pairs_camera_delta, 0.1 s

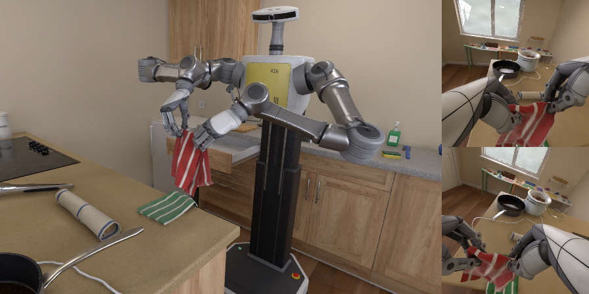R -136 -49 888, 20 96 19, -76 28 -58, 1, tips 17 42 134, 24 59 135, 6 59 135, -11 54 132. L -70 -15 850, -57 59 57, 51 -29 81, 1, tips 17 -43 133, 24 -60 134, 7 -61 135, -11 -57 132. Base. Camera 1400, 4 -96 -28

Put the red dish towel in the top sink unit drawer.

R: position x=+4 y=-1 z=+0 rotation rx=+1.0 ry=-5.2 rz=-1.6 grip=-1 thumb thumb_x=+0 thumb_y=+5 thumb_z=-2 index index_x=+0 index_y=-2 index_z=-1 middle middle_x=+0 middle_y=-2 middle_z=-1 | L: position x=+4 y=-2 z=-3 rotation rx=+0.5 ry=+3.5 rz=-1.2 grip=-1 thumb thumb_x=+0 thumb_y=-6 thumb_z=-2 index index_x=+0 index_y=+3 index_z=-1 middle middle_x=+0 middle_y=+2 middle_z=-1 | base forward=+0 left=+0 turn_left=+0.0
